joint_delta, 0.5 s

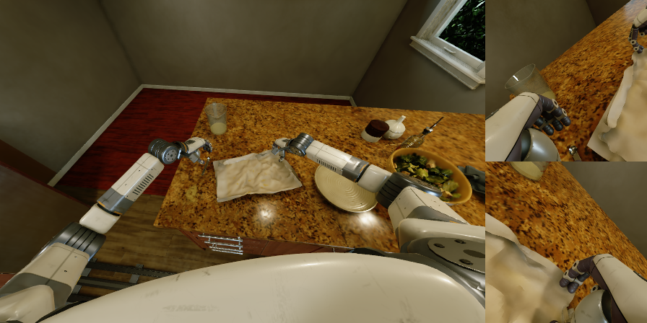R joints 40 46 -59 84 36 -44 35, 620 -276 945, 4 1 -100, 99 14 4, 46, tips 15 16 125, 24 77 126, 6 77 125, -10 40 66, -22 39 60. L joints 35 30 -45 92 46 -48 9, 608 80 1024, 10 -23 -97, -83 52 -21, 49, tips 15 -15 124, 21 -79 125, 4 -80 125, -13 -80 121, -28 -82 110. Torso joints 894. Base. Head -9 53. Camera 123 -12 1597, 59 -10 -80, -16 -99 0

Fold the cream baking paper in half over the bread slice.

R498491497478504512491499t500500500i500500499m500499500r500500501l500500500 L501499500498501500499500t500500500i500500500m500500500r500500500l500499500 B500500500 E499500
